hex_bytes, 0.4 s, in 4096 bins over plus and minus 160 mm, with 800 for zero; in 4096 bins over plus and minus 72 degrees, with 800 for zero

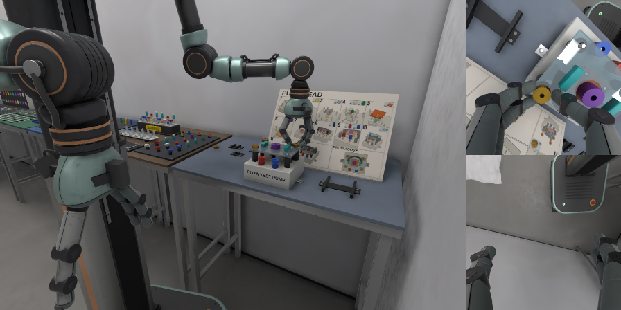R -172 237 270, 0 100 0, 23 0 97, 126, tips 0 -75 146, 12 74 147, -12 74 147. L 206 254 784, 0 100 0, -100 0 -7, 19, tips 0 19 145, 12 -17 147, -12 -17 147. Base. Camera 374, -1 35 94, 100 2 0

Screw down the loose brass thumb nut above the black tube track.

8008008008008008000008008008008008008008008008007EC7F98067FE7FDC03FF08007447A68008827C08008907C0800800800
